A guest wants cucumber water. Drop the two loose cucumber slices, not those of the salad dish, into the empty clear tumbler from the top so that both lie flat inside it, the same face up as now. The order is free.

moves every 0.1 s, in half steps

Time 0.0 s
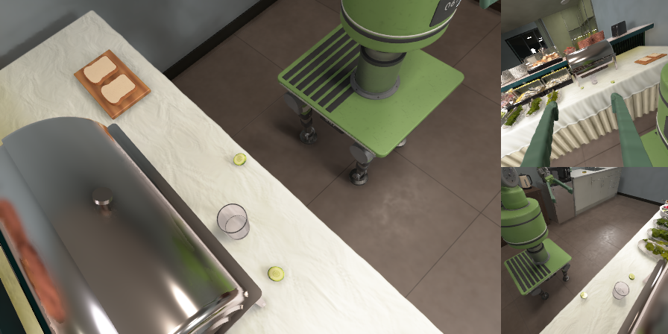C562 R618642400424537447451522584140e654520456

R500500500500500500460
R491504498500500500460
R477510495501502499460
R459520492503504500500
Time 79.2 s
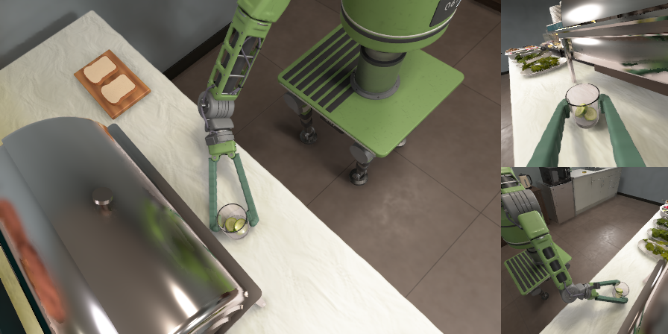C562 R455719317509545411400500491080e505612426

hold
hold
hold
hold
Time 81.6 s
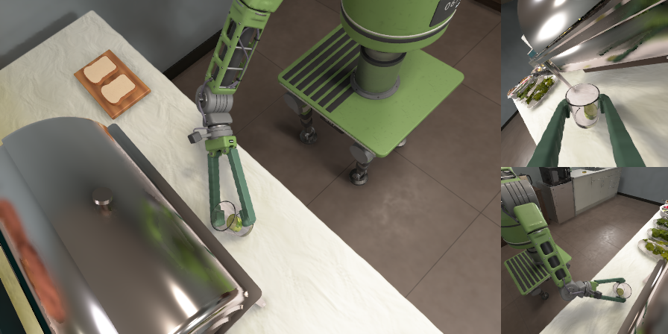C562 R455713317508546411408537511079e504604425

R500508500492468558500
R499516501494480538500
R501520501497486524500
R501520501498492517500
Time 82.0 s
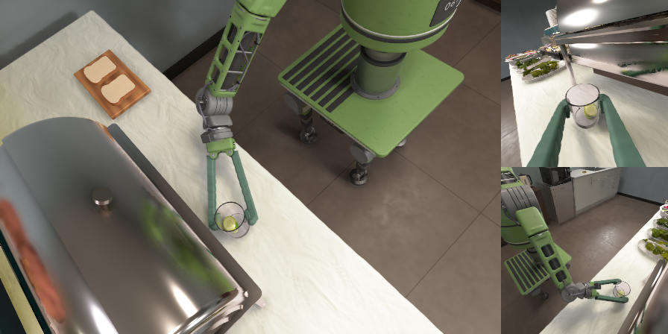C562 R455716317509545411400505492079e504609426

R499516501499496510500
R500510500
R500504500
hold
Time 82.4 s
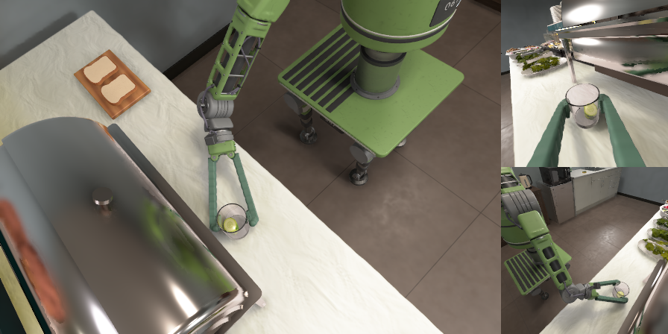C562 R455719317509545411400500490079e505612426

hold
R500500500500500500523
hold
hold
hold
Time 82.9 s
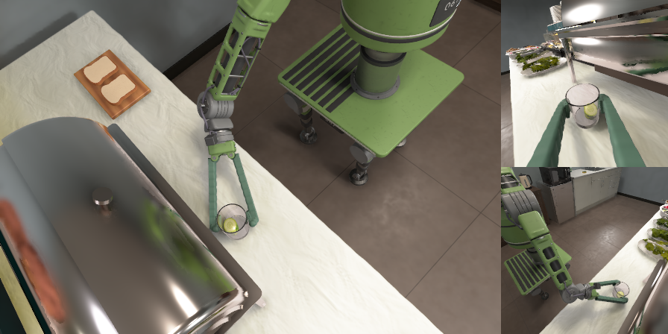C562 R455719317509545411400500490079e505612426

hold
hold
hold
hold
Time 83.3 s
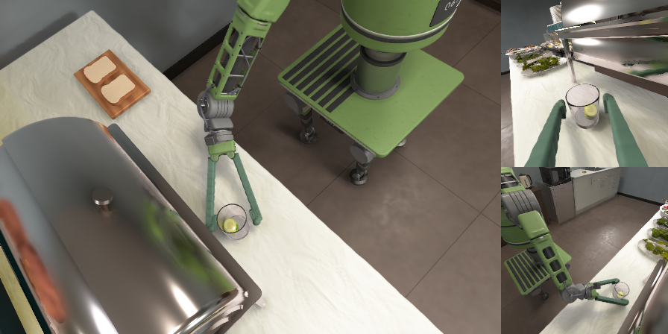C562 R455719317509545411400500490102e505612426

hold
hold
R499488510
R498474520503502500500
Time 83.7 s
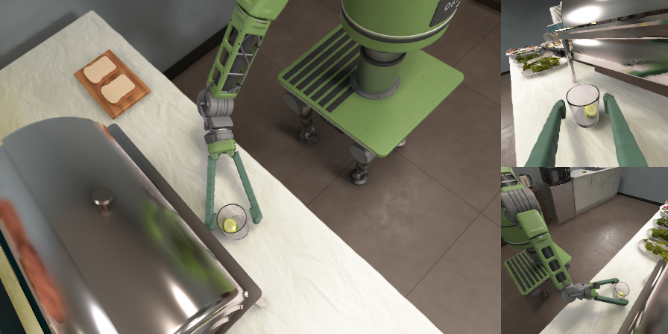C562 R455717318509546411400500491102e504610426

R497458530504504501500
R499450540507502501500
R498440552508502500500
R500434562508504500500
